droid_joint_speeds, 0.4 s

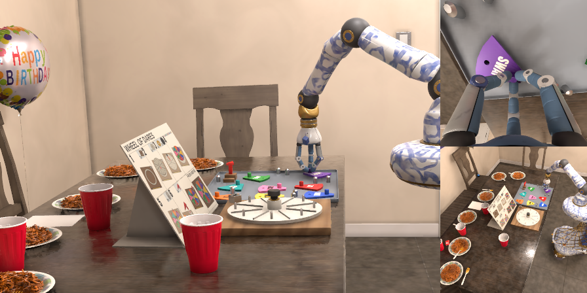R joints 26 54 -15 87 20 41 -15, 484 -313 794, 1 0 -100, 81 -59 1, 7, tips 0 -12 145, 10 5 145, -10 6 146. Torso joints 538. Base. Camera 403 2193 1292, 16 -97 -16, -99 -15 -5

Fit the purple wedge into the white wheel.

[-0.10, -0.25, -0.03, 0.11, -0.07, 0.13, 0.02, 0.94, 0.000, 0.000, 0.000, 0.000, 0.000, 0.000, 0.000, 0.000, 0.000, 0.000, 0.000, 0.000, 0.000]
